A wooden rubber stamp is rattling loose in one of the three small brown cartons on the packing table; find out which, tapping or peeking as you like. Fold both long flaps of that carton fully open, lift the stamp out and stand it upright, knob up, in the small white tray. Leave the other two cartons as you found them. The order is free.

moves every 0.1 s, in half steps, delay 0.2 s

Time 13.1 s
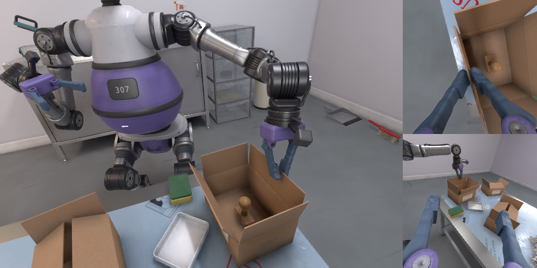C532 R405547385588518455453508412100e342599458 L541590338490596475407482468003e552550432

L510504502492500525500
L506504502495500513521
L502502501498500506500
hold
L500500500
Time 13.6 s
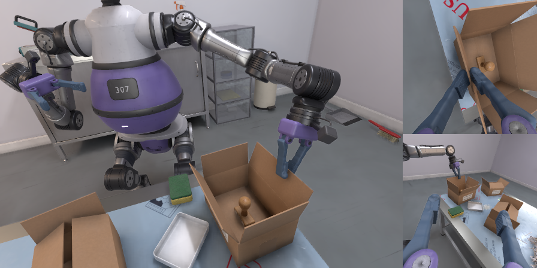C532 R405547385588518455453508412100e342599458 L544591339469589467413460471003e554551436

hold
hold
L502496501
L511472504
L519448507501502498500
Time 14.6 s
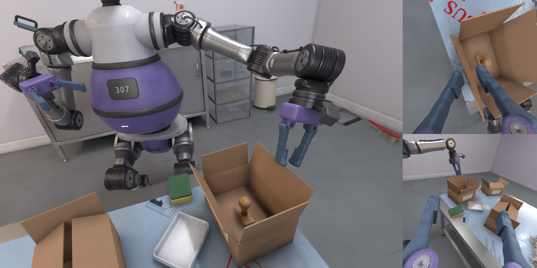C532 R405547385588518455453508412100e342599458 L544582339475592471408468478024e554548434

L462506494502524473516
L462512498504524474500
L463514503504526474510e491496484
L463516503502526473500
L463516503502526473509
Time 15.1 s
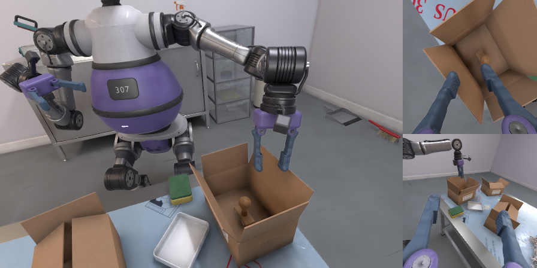C532 R405547385588518455453508412100e342599458 L534583337493597477400493501044e550547427

L461516502501526475500
L463518501501524475500
L466520500504524474500
L466520500504524474500
L468520498503522475500
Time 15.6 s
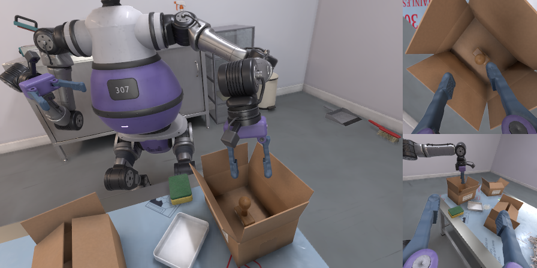C532 R405547385588518455453508412100e342599458 L523588338515597479406521527058e546548422

L475518499502520479500
L486512499500512489500
hold
L500500500500500500500
hold
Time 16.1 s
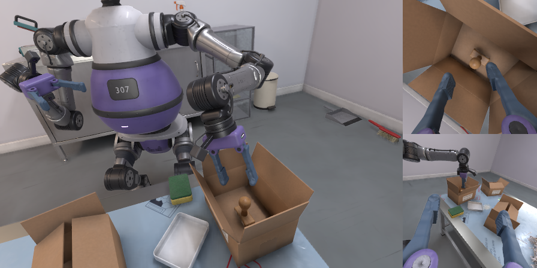C532 R405547385588518455453508412100e342599458 L517592337526594477415533540058e543549419

L500502500
L504516500
L508534501
L513552501
L515562499
L513562499
L511556498
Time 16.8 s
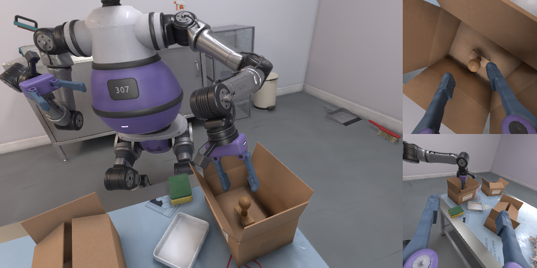C532 R405547385588518455453508412100e342599458 L519598337526594477415533540058e543552420

L510546495
L508536497
L505520498
L501506498
hold
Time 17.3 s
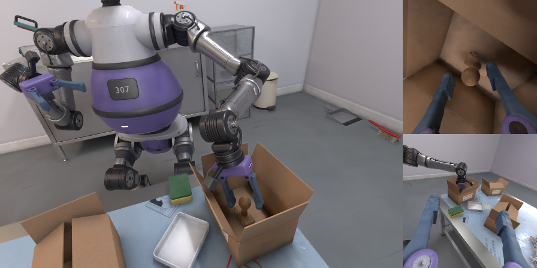C532 R405547385588518455453508412100e342599458 L522613337526594478415533540058e541556422

L500498500500500500460
L500500500500500500460
L500500500500500500460
hold
L500500500500500500475
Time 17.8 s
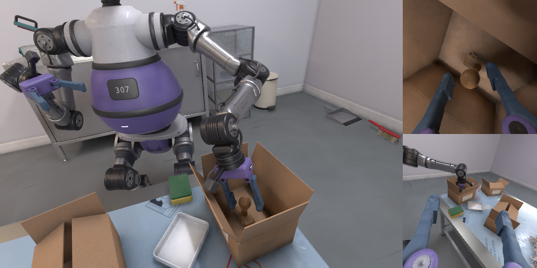C532 R405547385588518455453508412100e342599458 L522613336526594477415533540052e541556422

hold
hold
hold
L500480500500500500490
L500460500
L500436500
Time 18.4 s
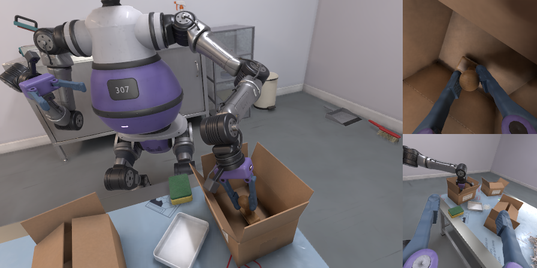C532 R405547385588518455453508412100e342599458 L522612337526594477415533540023e541556422

L498422499
L493408497500492500500e504464480
L486402497500482500500
L481398495502478501500
L476398491502476501500
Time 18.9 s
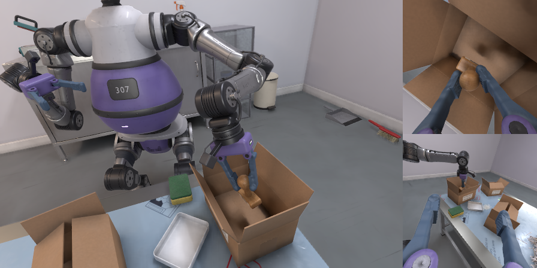C532 R405547385588518455453508412100e342599458 L521593336527594478413533536023e543550420

L461406485501474498500
L441420479501472498500e448458441
L420446473500472500500e442444439
L409470469500474500500e433440440
L406500466500474500500e421464448
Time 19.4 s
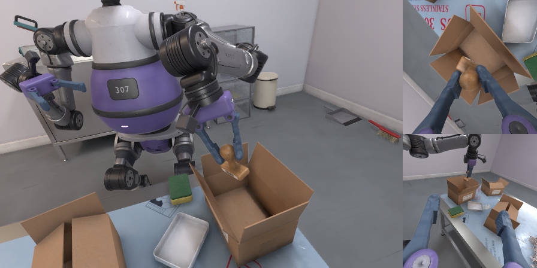C532 R405547385588518455453508412100e342599458 L507567331531594487406533512023e531537404

L410522467498476499500e414488456
L425546473498484499500
L445564481499492502500
L468580488499498502500
L481584493
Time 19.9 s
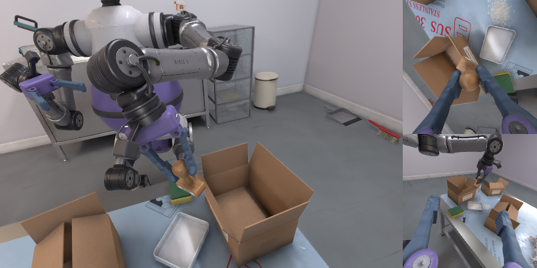C532 R405547385588518455453508412100e342599458 L487573324534594493406534495023e513533394

L489586496
L493584497
L494572498
L494552500
L498526499
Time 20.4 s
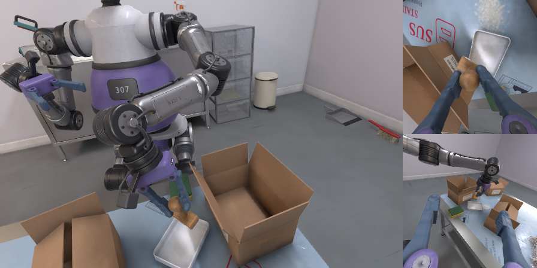C532 R405547385588518455453508412100e342599458 L482598322534594493406533495023e505544394

L500508500
hold
hold
L500512500
L500528500
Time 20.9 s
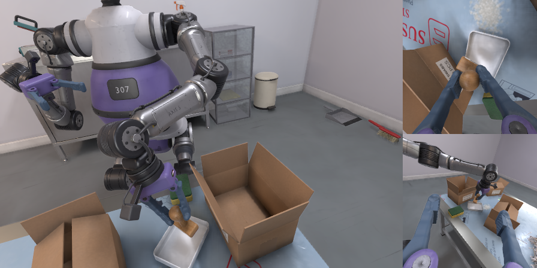C532 R405547385588518455453508412100e342599458 L482601322533594492406533495023e504546395

L500540500
L500542500e491508501
L500534500
L500524500
L500520500
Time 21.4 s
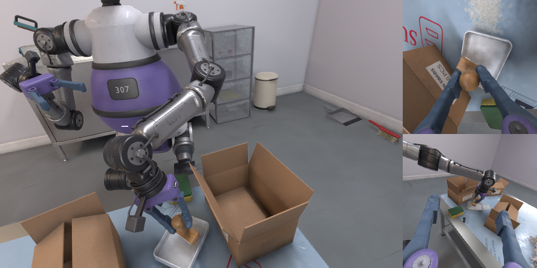C532 R405547385588518455453508412100e342599458 L482610322534594493406533495023e503548395

L500514500500500500534
L500508500
hold
L500500500
hold
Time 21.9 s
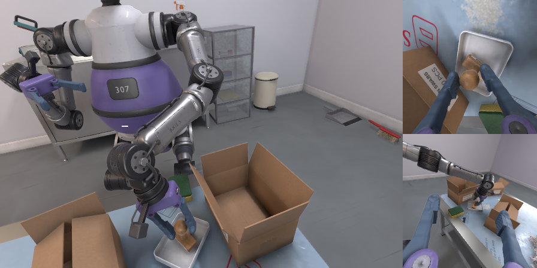C532 R405547385588518455453508412100e342599458 L482614322534594493406533495057e501550396

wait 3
L496478500
L489454500
L485436501
L484426502
L481416504
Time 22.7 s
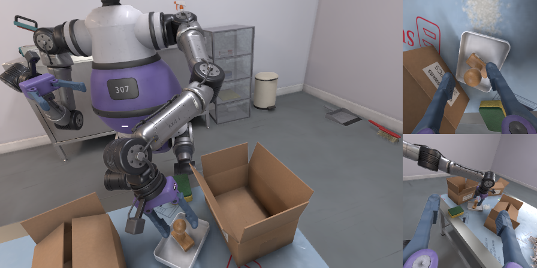C532 R405547385588518455453508412100e342599458 L481609322533594492406533495058e502548395

L481412505
L481414505
L483422506
L485438505e497468490
L490456503e498472493
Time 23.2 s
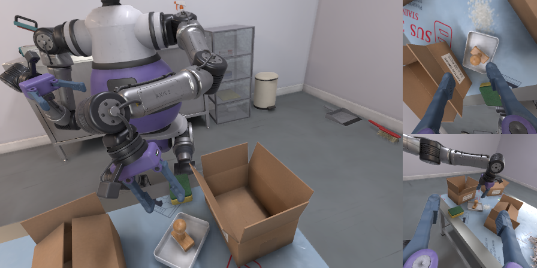C532 R405547385588518455453508412100e342599458 L476586323533594492406533495058e503540393

L495478502
hold
L500500500
hold
hold
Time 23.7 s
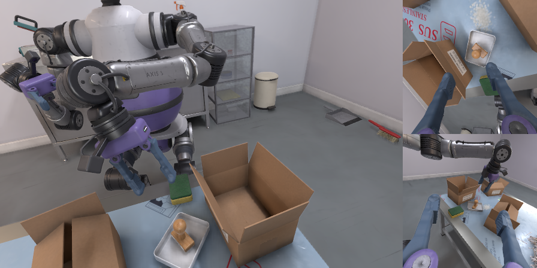C532 R405547385588518455453508412100e342599458 L473576324533594492406533495058e503535391

hold
hold
hold
hold
hold
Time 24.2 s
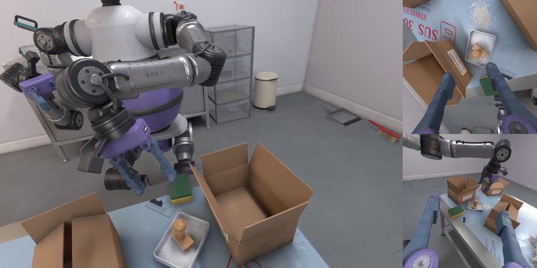C532 R405547385588518455453508412100e342599458 L473576324533594493406533495058e503535391

hold
hold
hold
hold
hold
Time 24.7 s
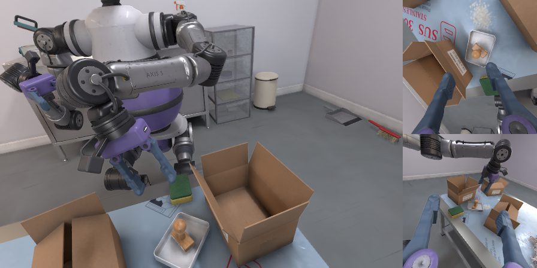C532 R405547385588518455453508412100e342599458 L473576324533594493406533495058e503535391

done
